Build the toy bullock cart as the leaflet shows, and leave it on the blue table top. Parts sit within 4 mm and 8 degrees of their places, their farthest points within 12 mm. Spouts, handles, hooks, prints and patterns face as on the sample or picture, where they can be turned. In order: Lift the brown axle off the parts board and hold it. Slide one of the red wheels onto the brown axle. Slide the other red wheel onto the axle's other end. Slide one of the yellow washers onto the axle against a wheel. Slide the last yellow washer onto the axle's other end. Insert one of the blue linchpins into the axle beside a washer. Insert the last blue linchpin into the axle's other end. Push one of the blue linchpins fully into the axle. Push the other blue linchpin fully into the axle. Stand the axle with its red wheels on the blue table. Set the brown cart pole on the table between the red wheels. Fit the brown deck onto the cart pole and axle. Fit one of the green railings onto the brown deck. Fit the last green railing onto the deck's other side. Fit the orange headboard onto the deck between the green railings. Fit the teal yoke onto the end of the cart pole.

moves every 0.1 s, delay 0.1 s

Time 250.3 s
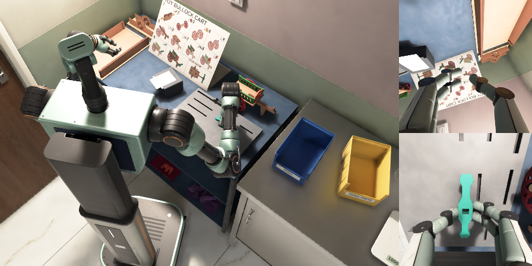C556 R536831480501600500560500580022t500480645i512520646m488518647e529793403 L403786560544568558446468578013t500516646i512486647m488485647e359794466

R500495500501499499500t500514495i500492498m500486495
R499491502502497498500
R498486509505492496500t500515494i500490497m500484494
R497483517507488495500t500516494
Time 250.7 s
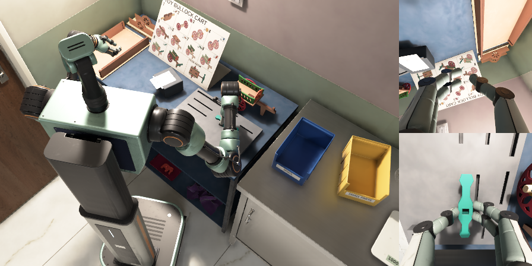C556 R536828482504600504555495583021t500480645i512520646m488518647e529793404 L403786560544568558446468578013t500516646i512486647m488485647e359794466

R494481524508487495500t500517493i500489497m500483494
R492481528509486495500
R490479531509485495500t500519492i500488496m500482493
R487478533509485495500
